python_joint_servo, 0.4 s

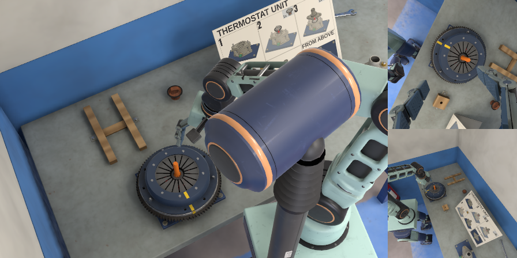R joints -49 -16 -3 134 3 50 74, 239 237 254, 10 19 -98, 48 85 22, 100. Torso joints 392. Base. Camera -395 315 1254, 57 -6 -82, -19 -98 -6
arm.servo_j([-0.862, -0.283, -0.058, 2.344, 0.056, 0.871, 1.287])
arm.gripper.move(0.100)
torso.move(0.392)
base.move(0.000, 0.000, 0.000)

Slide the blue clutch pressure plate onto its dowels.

finish()
